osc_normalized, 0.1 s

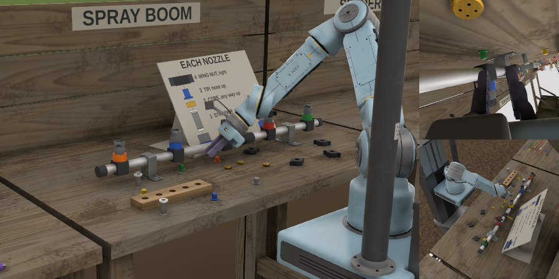R 542 113 878, 31 68 -67, -91 42 1, 20. Base. Camera -745 1193 1375, 74 -62 -27, -64 -77 1

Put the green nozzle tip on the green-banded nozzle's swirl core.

[0.001, 0.025, -0.032, 0.033, -0.029, -0.095, 0.43, 0.000, 0.000, 0.000]
